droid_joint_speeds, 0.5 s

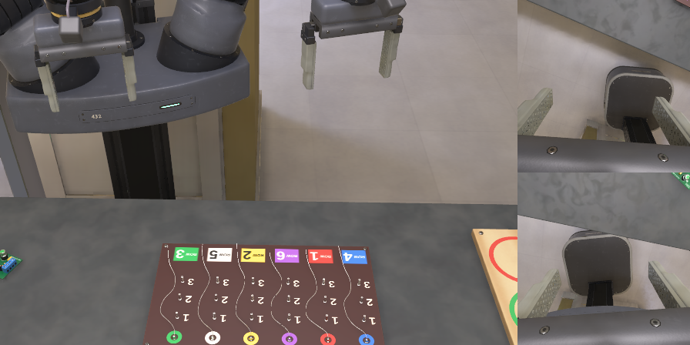R joints -28 22 2 104 -20 66 41, 389 -72 190, 0 0 -100, -1 -100 0, 96. L joints 2 16 -1 94 -21 71 5, 449 290 203, 0 0 -100, 0 -100 0, 110. Torso joints 535. Camera 1161 -53 652, -74 22 -63, 28 96 0

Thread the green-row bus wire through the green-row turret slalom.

[0.08, 0.66, -0.07, -0.59, -0.02, -0.12, 0.00, 0.82, 0.00, 0.00, 0.00, 0.00, 0.00, 0.00, 0.00, 0.00, 0.000]
